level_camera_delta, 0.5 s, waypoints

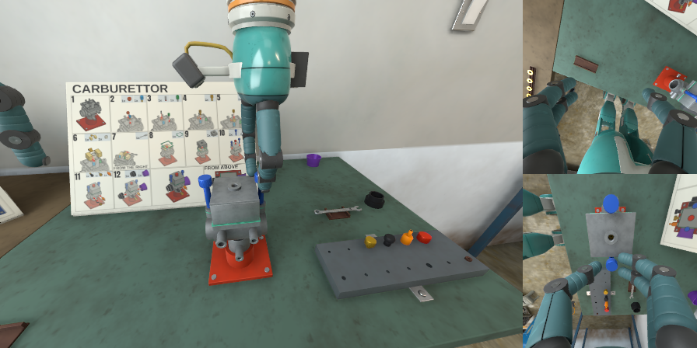R 1 109 205, 0 100 0, -17 0 99, 23, tips 0 -20 145, 12 20 146, -12 19 146. L -275 63 132, 1 100 1, 87 -1 49, 95, tips 0 56 146, 12 -55 147, -12 -56 147. Base. Head -9 29. Camera 284, 0 48 88, 100 0 0

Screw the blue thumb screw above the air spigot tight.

R501500502500384500499t500501500i500500500m500501500 Lt500500500i500500500m500500500 B500500500 E501500
